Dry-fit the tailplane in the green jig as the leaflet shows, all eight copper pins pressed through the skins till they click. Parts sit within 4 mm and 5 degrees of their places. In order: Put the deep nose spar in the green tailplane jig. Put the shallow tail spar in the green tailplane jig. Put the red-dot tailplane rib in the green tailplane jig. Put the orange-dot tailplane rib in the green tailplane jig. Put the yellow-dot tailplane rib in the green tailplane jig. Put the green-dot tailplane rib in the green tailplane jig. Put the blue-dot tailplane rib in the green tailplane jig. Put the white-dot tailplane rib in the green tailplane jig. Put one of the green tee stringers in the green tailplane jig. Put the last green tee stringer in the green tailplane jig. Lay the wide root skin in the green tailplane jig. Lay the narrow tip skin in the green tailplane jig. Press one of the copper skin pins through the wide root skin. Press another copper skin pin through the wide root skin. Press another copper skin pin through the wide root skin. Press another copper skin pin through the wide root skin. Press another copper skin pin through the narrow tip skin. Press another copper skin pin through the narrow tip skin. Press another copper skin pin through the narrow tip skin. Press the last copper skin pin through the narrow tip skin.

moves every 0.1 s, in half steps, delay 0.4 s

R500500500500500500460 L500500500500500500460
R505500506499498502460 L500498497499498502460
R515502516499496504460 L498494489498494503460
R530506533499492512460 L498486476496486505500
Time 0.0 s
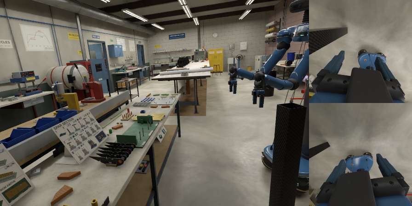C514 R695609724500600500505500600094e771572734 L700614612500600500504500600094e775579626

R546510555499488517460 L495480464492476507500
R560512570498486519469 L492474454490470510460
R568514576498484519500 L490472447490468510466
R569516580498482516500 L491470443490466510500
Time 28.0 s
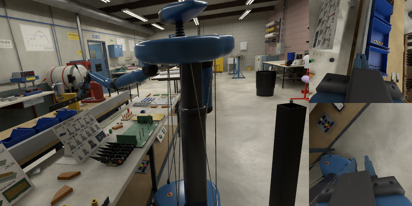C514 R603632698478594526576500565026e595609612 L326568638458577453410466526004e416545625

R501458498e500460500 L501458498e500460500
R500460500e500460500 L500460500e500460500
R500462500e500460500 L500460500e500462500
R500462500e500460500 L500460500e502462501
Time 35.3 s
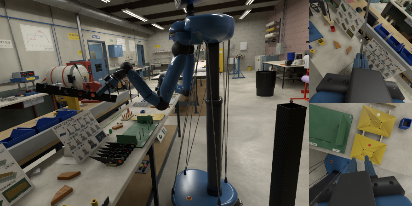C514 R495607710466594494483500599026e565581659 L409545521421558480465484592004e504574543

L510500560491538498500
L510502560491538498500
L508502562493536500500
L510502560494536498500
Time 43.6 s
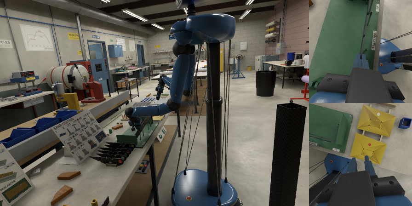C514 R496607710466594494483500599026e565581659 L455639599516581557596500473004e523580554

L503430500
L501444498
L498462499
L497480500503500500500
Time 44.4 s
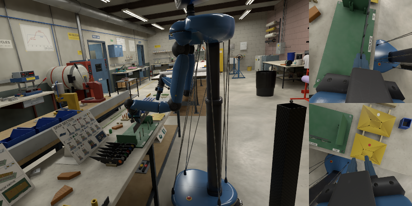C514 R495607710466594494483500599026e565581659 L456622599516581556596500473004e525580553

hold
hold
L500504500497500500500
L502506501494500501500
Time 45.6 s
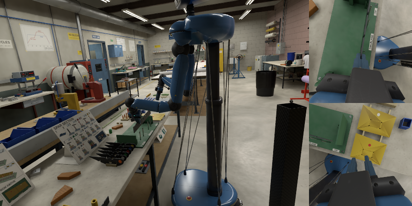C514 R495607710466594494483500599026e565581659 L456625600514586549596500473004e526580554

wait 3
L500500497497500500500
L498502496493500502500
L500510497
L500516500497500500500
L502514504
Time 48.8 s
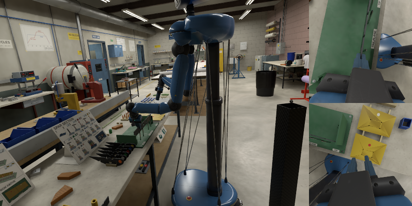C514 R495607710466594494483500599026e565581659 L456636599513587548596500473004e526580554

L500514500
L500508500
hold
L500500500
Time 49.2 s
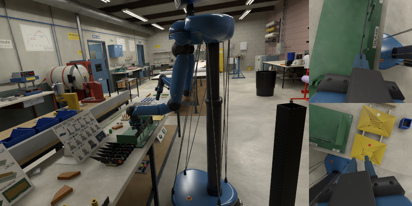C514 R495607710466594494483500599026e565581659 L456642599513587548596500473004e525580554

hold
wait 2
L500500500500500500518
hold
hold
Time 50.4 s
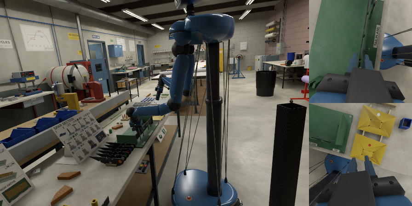C514 R495607710466594494483500599026e565581659 L456644599513587548596500473022e525580554

L493458482500502500500
L485448471496506502500
L472448461491510506500
L461456455486516509500
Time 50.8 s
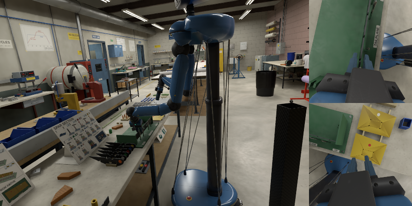C514 R495607710466594494483500599026e565581659 L455643599513587548596500473022e525580554

L457468457483520509500
L462480464484518508500
L474488475488512506500
L487492488492508504500
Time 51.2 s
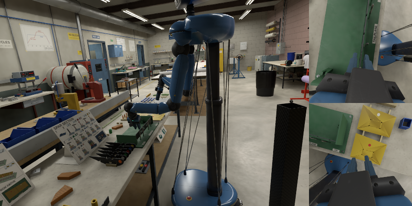C514 R495607710466594494483500599026e565581659 L452632593513589544595501469022e523580554

L495496496
hold
hold
hold
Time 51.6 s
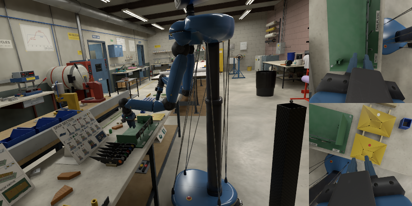C514 R495607710466594494483500599026e565581659 L444627585512594533590503457022e516578554

B501502502
B502507505
B504515509
B507524514
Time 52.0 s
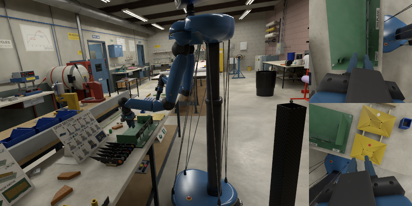C514 R495607710466594494483500599026e565581659 L443627585512594531590503456022e515578555

B510532519
B511539524
B512545528
B514551531
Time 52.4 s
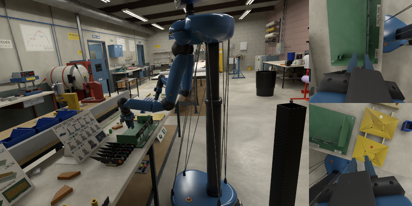C514 R491607705466594493481501598026e563581656 L442627579511594531590503457022e514578551

B516555533
B516559536
B516563538
B517566540
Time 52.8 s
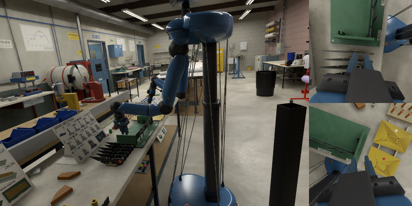C514 R473607682467594491473500596026e550581641 L434627552509594532593503465022e509578532

B518567541
B518568542
B518568541
B518565539
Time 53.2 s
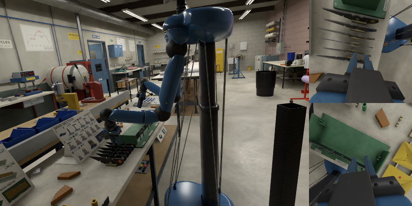C514 R450607646468594487463500593026e532581614 L426627513505594533597503475022e503578502

B517562538
B516559537
B515555534
B514550530
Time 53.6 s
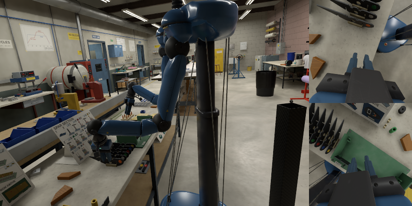C514 R430607602470594483451500587026e516581582 L423627467501594533599503488022e501578467

B512543526
B510537523
B508530519
B507522514
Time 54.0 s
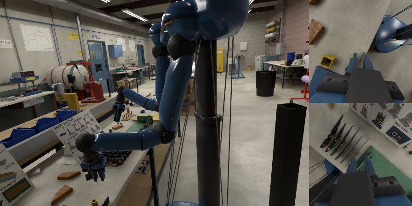C514 R418607564472594480442500582026e504581552 L425627428498594533600503499022e502578436

B505514509
hold
hold
hold
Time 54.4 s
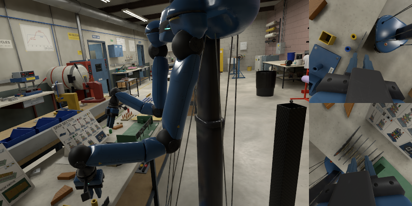C514 R412607539474594479437500578026e499581532 L429627405495594533600503505022e506578416

hold
hold
hold
hold
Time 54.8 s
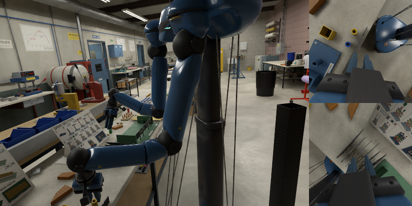C514 R411607536474594478436500577026e498581527 L429627402495594533600503506022e506578412

hold
hold
hold
L498502493497504500506
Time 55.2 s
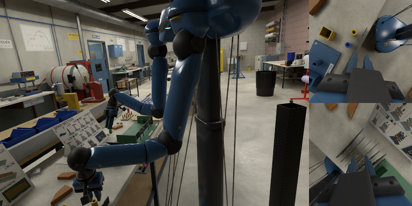C514 R411607536474594478436500577026e498581528 L429627402495594533600503506022e506578412

L495508481493508500500
L487518460486514499500
L483524447479520501500
L478528436474522501500
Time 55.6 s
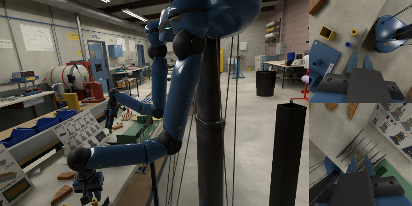C514 R411607536474594478436500577026e498581527 L429627402495594533600503506022e506578412

L478530433473524499500
L477526437474526501500
L479524441476524502500
L485518456482516501500
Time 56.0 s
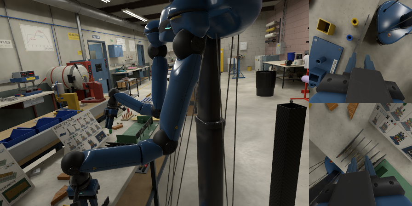C514 R411607536474594478436500577026e498581527 L426631393498598521600503493028e502576410

L491510473487508500500
L496504489494504501500
L500500497
hold
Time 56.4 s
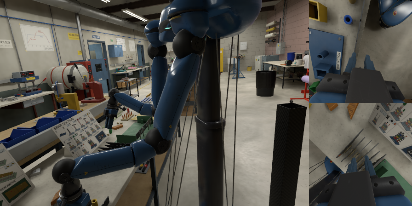C514 R411607536474594478436500577026e498581527 L421637379500600503597500475028e496573407

hold
hold
hold
hold
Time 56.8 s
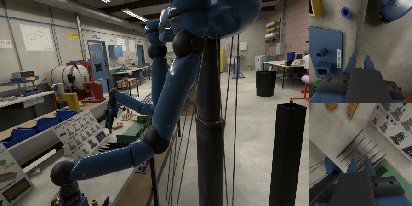C514 R411607536474594478436500577026e498581527 L421638377500600500596500472028e494573407

L495508506
L489520512
L482536517
L480550520
L485556516
L491554508
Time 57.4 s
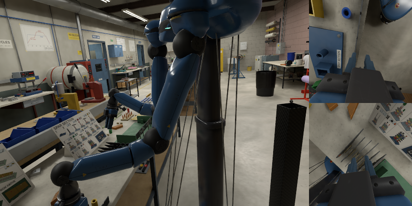C514 R411607536474594478436500577026e498581527 L420640378500600500596500473028e494573407

L498544503
L500532500
L500520500
L500508500
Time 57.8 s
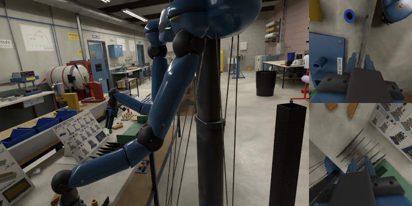C514 R411607536474594478436500577026e498581527 L416651381501600500596499473028e489570407

hold
hold
L500500500
hold
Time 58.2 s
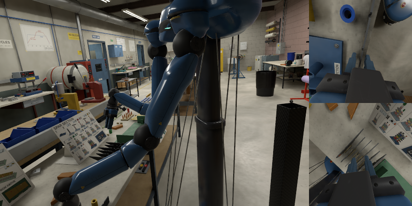C514 R411607536474594478436500577026e498581527 L416657381500600500596500473028e486568406

hold
L500500500500498500472
hold
hold
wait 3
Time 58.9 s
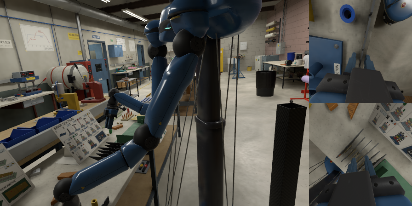C514 R411607536474594478436500577026e498581527 L416657381500600500596500473028e486568406

L500496500
L500488500
L502474501
L503450500
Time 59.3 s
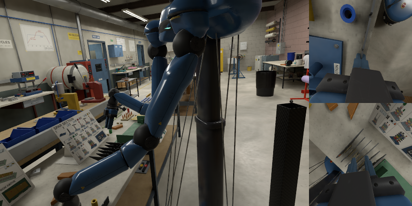C514 R411607536474594478436500577026e498581527 L416657381500600500596500473004e486568406

L502426501
L500416507
L495418516500496500500
L489430537500492500500
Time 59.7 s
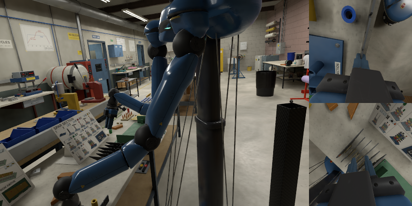C514 R411607536474594478436500577026e498581527 L416655381500600500596500473004e487569406

L484444558500488500500
L481458568500486500500
L481468568501486498500
L484478551501488498500
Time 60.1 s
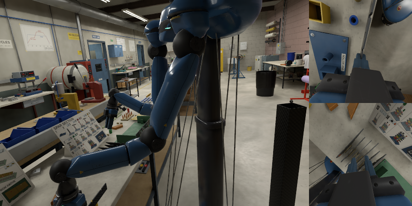C514 R411607536474594478436500577026e498581527 L416638383500600500597500475004e491572408

L490486530500492500500
L496494515
L499498504
hold
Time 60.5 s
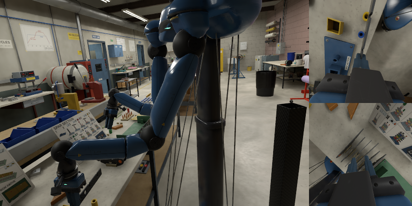C514 R411607536474594478436500577026e498581527 L412628397500600499599500485004e490572413

hold
hold
B500499499
B499496497
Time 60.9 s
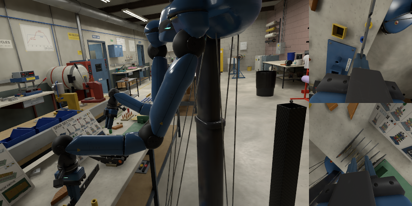C514 R411607536474594478436500577026e498581527 L410626401500600499599500488004e489571414

B497491495
B495486492
B494481489
B493477485
B491473483
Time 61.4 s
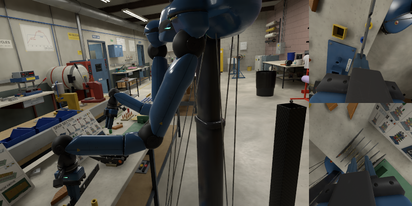C514 R411607537474594478436500577026e498581528 L410626402500600500599500488004e489571415

B489469481
B488465479
B488462476
B487459474
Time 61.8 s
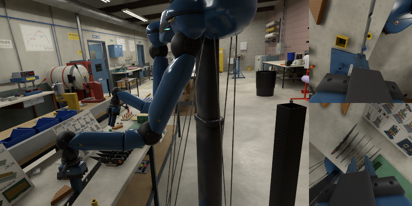C514 R414607549473594479439500579026e500581537 L408626414500600500599500484004e487571425

B485456472
B484454471
B484453470
B483451470
